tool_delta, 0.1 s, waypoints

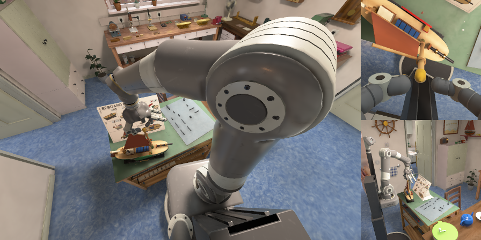R -192 534 325, -1 100 -3, 76 3 64, 26, tips 0 -26 158, 30 124 158, 0 24 160, -30 119 162. Camera 872, 0 82 58, 100 0 0

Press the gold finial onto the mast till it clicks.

R501500500500500500501t500500500i500501500m500500500r500504496
